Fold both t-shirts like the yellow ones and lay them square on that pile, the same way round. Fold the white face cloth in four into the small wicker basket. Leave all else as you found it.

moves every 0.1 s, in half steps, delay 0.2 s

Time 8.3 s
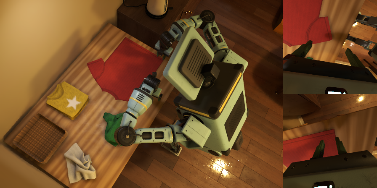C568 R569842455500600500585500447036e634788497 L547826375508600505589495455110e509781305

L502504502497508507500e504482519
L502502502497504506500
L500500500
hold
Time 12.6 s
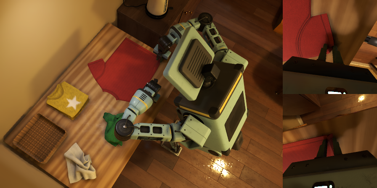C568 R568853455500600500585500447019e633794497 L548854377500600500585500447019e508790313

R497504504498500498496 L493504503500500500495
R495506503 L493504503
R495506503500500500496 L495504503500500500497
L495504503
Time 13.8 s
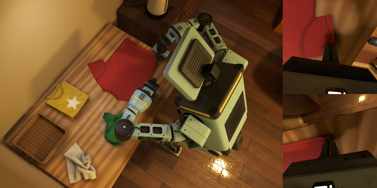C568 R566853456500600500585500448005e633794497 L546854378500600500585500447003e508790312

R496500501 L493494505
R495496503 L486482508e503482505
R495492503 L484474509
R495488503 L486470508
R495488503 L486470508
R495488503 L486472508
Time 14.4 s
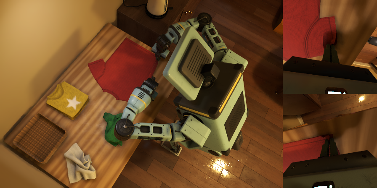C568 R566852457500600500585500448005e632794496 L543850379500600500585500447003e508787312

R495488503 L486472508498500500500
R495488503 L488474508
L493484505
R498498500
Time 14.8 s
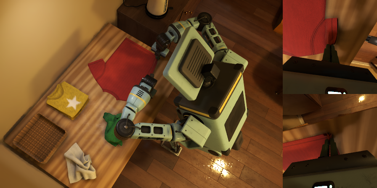C568 R565850457500600500585500448005e632793496 L540844381500600500585500447003e508785312

hold
hold
hold
hold
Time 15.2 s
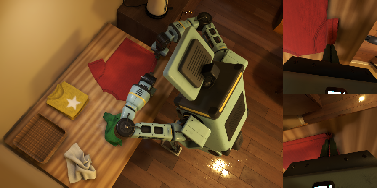C568 R564849458500600500585500448005e632792496 L540842382500600500585500447003e508784313

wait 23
R505492497498500498500 L498472502500500498500
R507482495497500493500 L495444503498500498500
R500482500495500493500 L486446508497500495500
R495488503496500491500 L477464512497500495500
R491490504494500491500 L468472518495500493500
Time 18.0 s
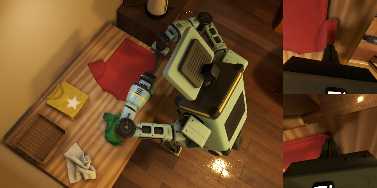C568 R565847457502600499585498448005e631792496 L539836382501600500585499447003e509781312

R489488506494500491500 L461472521495500493500e503486517
R488490508494500489500e480490490 L456474526495500493500
R486492508494500489500 L454478528495500495500
R484492509494500489500 L447482531497500493500
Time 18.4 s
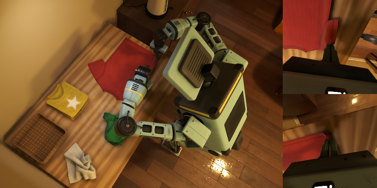C568 R563844458509599494585490448005e629791495 L533829386506600496585493447003e509779315

R484494511494500489500 L445488534495500493500
R482496511492500486500 L440494535495500493500
R482500511492500486500 L438500537495500493500
R482502511492500486500 L438508537495500493500e507502550
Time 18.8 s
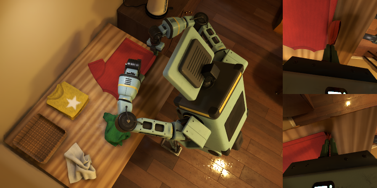C568 R560843460517598490583480449005e624790492 L522825393511599493584487448003e510778321

R484504511492500486500 L440518535495500493500
R484506511492500486500 L443524534495500493500
R484506509492500486500 L447528533495500493500
R486510508492500486500e470500476 L454536528495500493500
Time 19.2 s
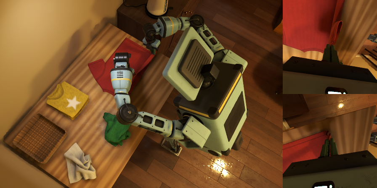C568 R556843462527595483581468450005e617792489 L509826401518598489583479448003e511780332

R489512506494500489500e474498479 L459542525495500493500
R491514506494500489500e474500479 L463544521495500493500
R493516505494500489500e474504479 L470548519495500493500
R493510505494500491500e476500479 L477544514495500495500
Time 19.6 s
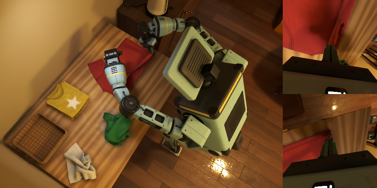C568 R553845464536590478577457453005e610792484 L498833407524596486582472449003e514785345

R495512503494500491500e477504479 L484544509495500495500
R498512502496500491500e479506482 L489542506497500495500
R498512500496500491500e483506482 L493538507499500496500
R498510500495500493500e485508485 L495534503497500495500
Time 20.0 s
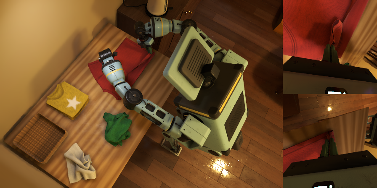C568 R552848465544586473573449455005e605793480 L493842410529594482580466450003e519791357

R500508502497500495500e488510490 L498528502
R500504502499500496500e494504491 L500518500
R500502500
hold
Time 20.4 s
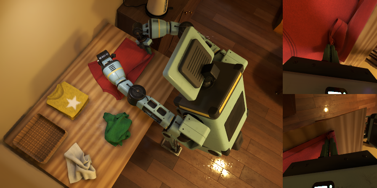C568 R552850465548582470570443457005e602795477 L492850411532593480579463451003e524796364

hold
hold
hold
L500500502
R500500502
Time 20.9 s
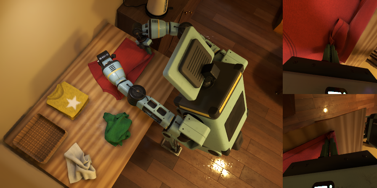C568 R552850465549582470570443457005e601795476 L492851411531593480579463451003e524797363

hold
L500500500
hold
hold
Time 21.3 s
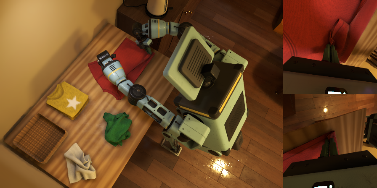C568 R552850466549582470570443457005e601795476 L491850412531593480579463451003e524797364

hold
R500498500500500500505 L500498500500500500507
R498496502500500500515 L500498500500500500517
R498494502 L500496500
R498496502500500500511 L500496500500500500528
hold
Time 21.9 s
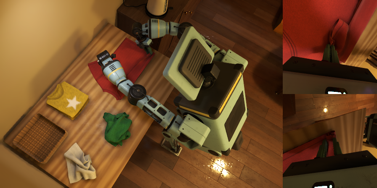C568 R551850466549582470570443457020e601795476 L492850412531593480579463451003e525797364

R498498500
hold
R500500500
hold
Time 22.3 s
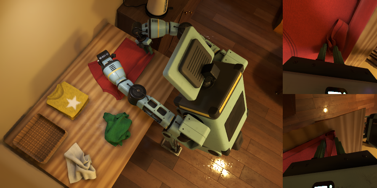C568 R551849466549582470570443457031e601795475 L492850412531593480579463451029e524796364

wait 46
R500500500502500502500
R495498503506500511500e515480515 L498498502503500507500
R491496506512500521505 L495494503508500514505
R488490508515500527500 L496484501511500516500
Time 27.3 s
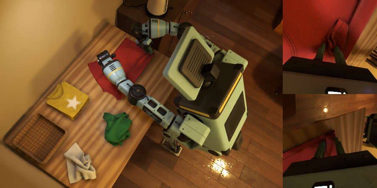C568 R551849466549582470570443457031e601795476 L491850412531593480579463451031e524796364

R484484509515500529503 L498478502511500516500
R479474512515500527500 L498470502511500518500
R475468514517500528504 L498464502511500518500
R473462515517500528500 L498456500511498516500
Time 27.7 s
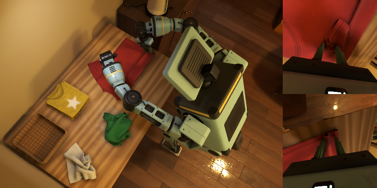C568 R549847468533592480579462452031e607788482 L491847412521597487582475449036e517792353

R470458517515500527500 L500450500511500516500
R466450520515500529500 L500442500511500516500e493458464
R466446520515500527500 L500440500511500516500
R479464514511500516504 L500460498506500511500
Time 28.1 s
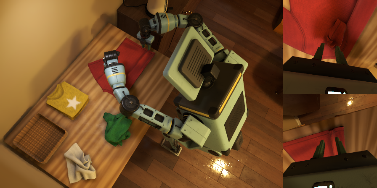C568 R543839471513599492584484448035e612781484 L491838412508600495585491448036e514786344

L500486500
R498500502500500502497
hold
R500500500500500500500
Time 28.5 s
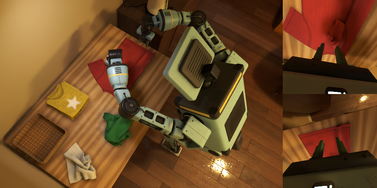C568 R538832474500600500585500448039e615777485 L491829412500600500585500448036e513780339

hold
hold
L525516486500500500494
L552530473500500500487
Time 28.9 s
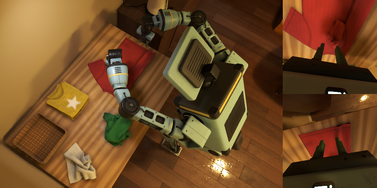C568 R538832474500600500585500448036e615777485 L491829412500600500585500447036e513780340

L557534468
L552532471502500498494
R500500500 L545534476500500498500e492510466
Re500496498 L536534480500500500493e498506479
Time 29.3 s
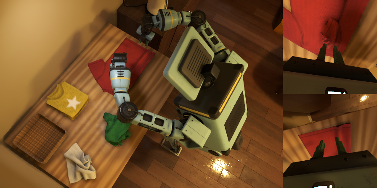C568 R538832474500600500585500448036e615777485 L499834407499600500585500447023e511782333

L527534487
L518534491
L509540494
L505540497
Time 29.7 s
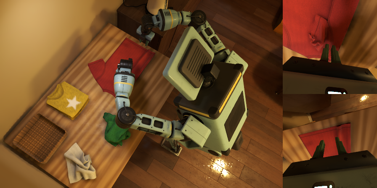C568 R538831474500600500585500448036e615776485 L507842403499600500585501448009e509784327

L502536498
L502528500
L498516502
L493506505
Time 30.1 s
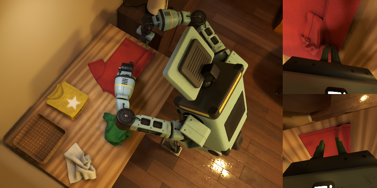C568 R538832474500600500585500448036e615776485 L509850402500600500585500448009e509789326

L486500510
L481500513
L476500518e503498517
L472500521e504498521
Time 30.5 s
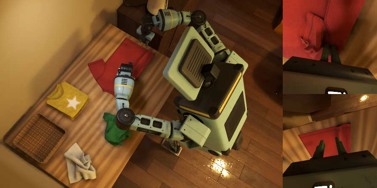C568 R538832474500600500585500448036e615776485 L507852403500600500585500448009e509790328

L467500522e505500527
L465502524e506500532
L465502524e506504532
L463500525500500500500
